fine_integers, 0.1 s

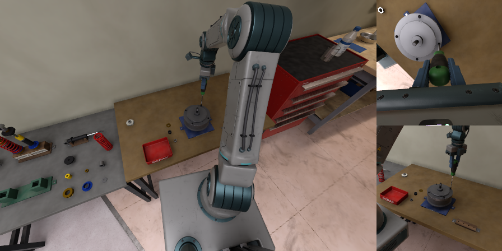R 590 -79 272, 2 3 -100, 93 -35 0, 31. Base. Head -12 55. Camera -7 135 796, 55 -12 -82, -22 -98 0
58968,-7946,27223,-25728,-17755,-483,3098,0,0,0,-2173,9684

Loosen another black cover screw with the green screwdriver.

58987,-7983,27012,-19961,-23908,-458,2144,-1,1,-3,-2163,9684
